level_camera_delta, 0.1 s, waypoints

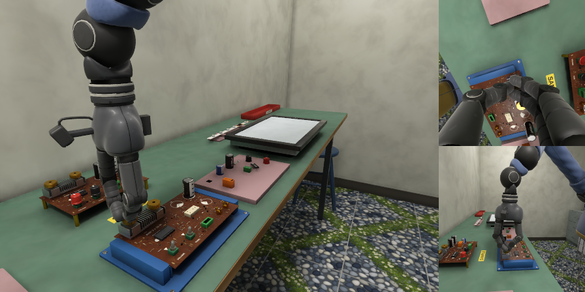R -155 229 374, -1 100 1, -59 -2 80, 0, tips 0 -7 176, 15 4 176, -15 5 176. Camera 311, 0 31 95, 100 1 0

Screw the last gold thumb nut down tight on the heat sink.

R495510500499591500500t500501499i500502501m500502501
